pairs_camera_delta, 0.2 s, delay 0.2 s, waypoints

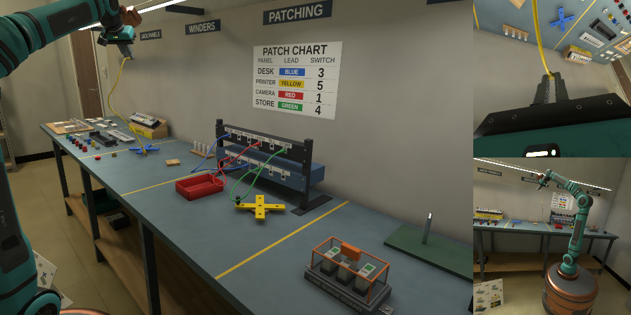R -431 -409 1167, 8 49 87, -99 -4 11, 12. Base. Camera 1284, 0 -95 -31

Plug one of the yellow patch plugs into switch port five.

position x=+60 y=+15 z=-111 rotation rx=-0.3 ry=+13.1 rz=+4.0 grip=-12 | base forward=-1 left=+0 turn_left=+0.0
